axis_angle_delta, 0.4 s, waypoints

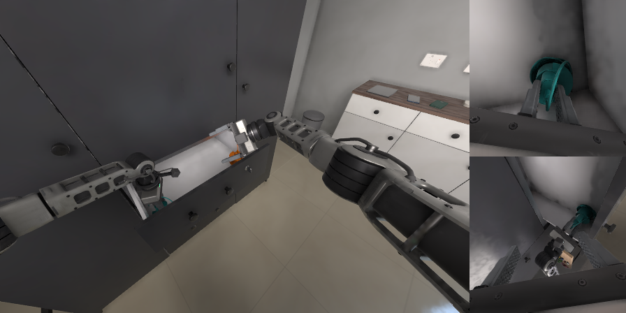R 574 108 256, -10 88 -46, -47 -45 -76, 94. L 436 318 76, 0 0 -100, -94 -35 0, 24. Base. Head 6 42. Camera 123 8 624, 74 7 -67, 10 -100 0

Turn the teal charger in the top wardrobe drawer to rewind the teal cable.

right position: 0.0 0.0 0.0
left position: -0.3 0.1 -0.1; rotation: -0.02 0.16 -0.99 3.1; gripper: 1.3
base: 0.0 0.0 0.0
head: -0.1 0.0
